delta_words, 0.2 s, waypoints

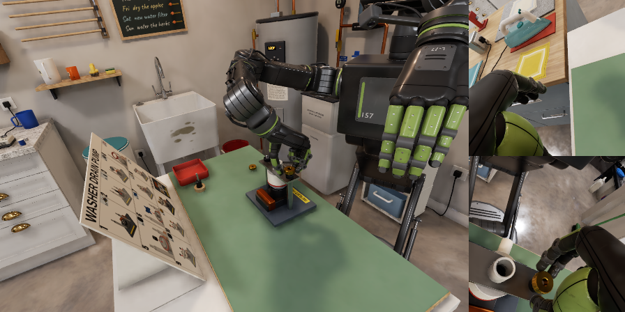R 96 338 509, -1 100 -2, 96 1 28, 28, tips 14 24 124, 24 67 126, 5 66 125, -10 43 56, -22 42 51. L 221 192 316, 0 100 0, 65 0 76, 96, tips 15 12 123, 21 -106 124, 4 -106 125, -13 -107 122, -28 -104 102. Base. Camera 496, -6 49 87, 99 12 0

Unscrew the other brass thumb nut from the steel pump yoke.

R up 1 away 1 cw 30 tipright 1 open 2t501501500i500503499m500503500r500499502l500499501 L left 1 away 1 tipaway 0 B500500500
